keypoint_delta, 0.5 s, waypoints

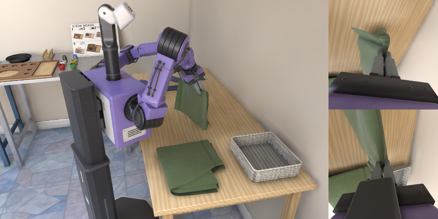R 165 563 1196, 40 90 17, 84 -43 33, 10. L 100 564 1362, 40 90 17, 84 -43 34, 8. Base. Camera 815, -1 49 87, 100 2 0

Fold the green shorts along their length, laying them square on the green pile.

R501477479540472543523466544 L473476463521467544537473543 B500500500
